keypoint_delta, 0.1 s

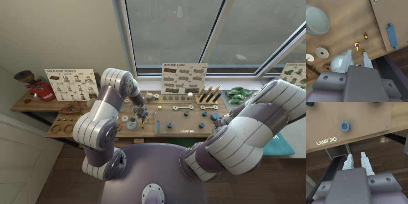R 419 666 240, -1 100 0, 100 1 -5, 26. L -89 721 359, -1 100 -1, 77 0 -64, 32. Base. Head 0 54. Camera 816, 0 81 58, 100 0 0

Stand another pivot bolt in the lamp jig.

R499500500502501499502500499 L500514500501500501502500503 B500500500
